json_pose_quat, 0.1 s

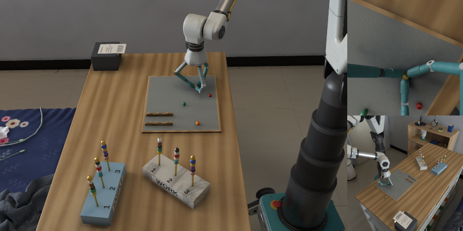R 385 -359 790, -1 0 -100, -97 26 1, 9, tips 0 -10 169, 10 6 169, -10 5 168. Base. Camera 552 836 1729, -4 -75 -66, -100 9 -4
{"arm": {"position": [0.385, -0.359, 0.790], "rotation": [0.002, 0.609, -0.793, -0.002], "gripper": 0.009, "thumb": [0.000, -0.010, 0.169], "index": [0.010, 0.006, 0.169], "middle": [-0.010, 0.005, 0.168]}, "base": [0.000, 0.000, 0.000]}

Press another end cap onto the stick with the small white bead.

{"arm": {"gripper": 0.000, "thumb": [0.000, -0.006, 0.166], "index": [0.005, 0.003, 0.165], "middle": [-0.005, 0.003, 0.165]}}
